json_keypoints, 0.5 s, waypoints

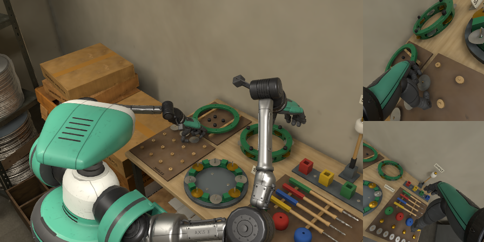R 535 -307 417, 0 0 -100, 100 0 0, 96, tips 15 -12 123, 21 106 124, 4 106 125, -13 107 122, -28 104 102. L 660 197 12, 1 1 -100, -94 35 0, 32, tips 15 -15 108, 16 -79 109, 6 -43 74, -10 -40 66, -22 -39 59. Base. Camera -223 -769 1107, 52 61 -60, 73 -68 -6
{"right": {"points": [535.2, -306.9, 537.4, 477.4, -306.8, 417.3, 593.4, -306.7, 417.5], "thumb": [15.0, -12.0, 123.1], "index": [21.1, 105.6, 124.2], "middle": [4.0, 106.3, 125.3], "ring": [-12.5, 106.7, 121.6], "little": [-28.1, 104.4, 102.2]}, "left": {"points": [659.0, 195.0, 131.8, 635.4, 205.8, 11.8, 683.8, 187.5, 11.8], "thumb": [15.4, -14.6, 108.4], "index": [15.7, -79.2, 109.0], "middle": [6.4, -43.3, 74.0], "ring": [-9.7, -39.9, 66.1], "little": [-21.6, -39.0, 59.4]}, "base": [0.0, 0.0, 0.000]}

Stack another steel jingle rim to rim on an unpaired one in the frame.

{"right": {"points": [535.2, -306.7, 537.4, 477.4, -306.6, 417.3, 593.4, -306.5, 417.5]}, "left": {"points": [659.1, 195.0, 131.9, 640.2, 203.8, 11.9, 679.1, 189.1, 12.0], "thumb": [16.2, -21.4, 106.9], "index": [16.5, -70.1, 108.1], "middle": [6.4, -43.3, 75.0], "ring": [-9.7, -40.9, 66.1], "little": [-20.6, -39.0, 59.4]}}
